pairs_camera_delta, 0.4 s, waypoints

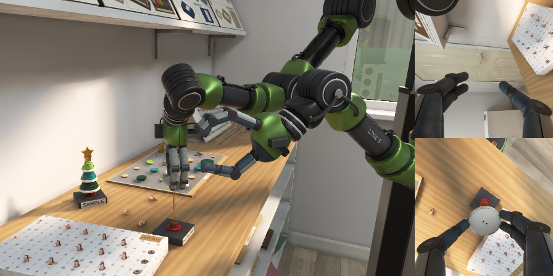R -79 95 825, -3 96 26, 32 26 -91, 50, tips 0 -33 145, 12 34 146, -12 34 147. L -1 17 595, -96 16 -22, 9 95 30, 53, tips 0 35 145, 12 -35 146, -12 -35 146. Base. Camera 1265, 4 -96 -26

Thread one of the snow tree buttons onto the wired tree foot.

R: position x=-1 y=+11 z=+3 grip=-15 thumb thumb_x=+0 thumb_y=+15 thumb_z=-3 index index_x=+0 index_y=-15 index_z=-3 middle middle_x=+0 middle_y=-15 middle_z=-4 | L: position x=+0 y=+0 z=+0 grip=+1 thumb thumb_x=+0 thumb_y=+0 thumb_z=+0 index index_x=+0 index_y=+0 index_z=+0 middle middle_x=+0 middle_y=+0 middle_z=+0 | base forward=+0 left=+0 turn_left=+0.0
